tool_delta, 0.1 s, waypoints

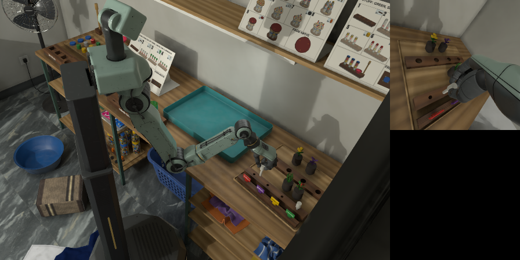R 367 1252 1126, 0 100 0, 99 0 -16, 13, tips 20 39 148, 31 71 150, 8 72 150, -14 51 67. Base. Camera 1400, 2 68 74, 100 -3 0

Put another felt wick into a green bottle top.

R510489498500500500487t501507498i500496499m500496499r500500500 B500500499
